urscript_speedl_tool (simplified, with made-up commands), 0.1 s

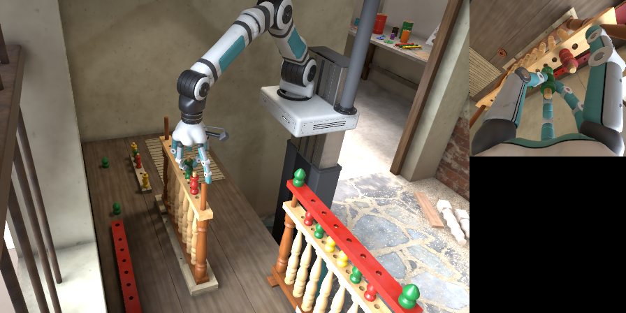R -91 626 958, -3 100 1, -92 -3 -39, 15, tips 0 -14 145, 89 -29 145, 9 12 146, -10 13 146, -89 -29 145. Base. Camera 1004, 4 52 85, 100 -7 0

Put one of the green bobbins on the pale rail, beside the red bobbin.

speedl(in_tool([0.001, 0.001, 0.004, 0.00, 0.00, 0.00]), a=5)
rq_move(254)
set_thumb([0.000, 0.000, 0.000])
set_index([0.000, 0.000, 0.000])
set_middle([-0.011, 0.006, -0.005])
set_ring([0.010, -0.005, -0.010])
set_little([0.000, 0.000, 0.000])
set_base([0.000, 0.000, 0.00])
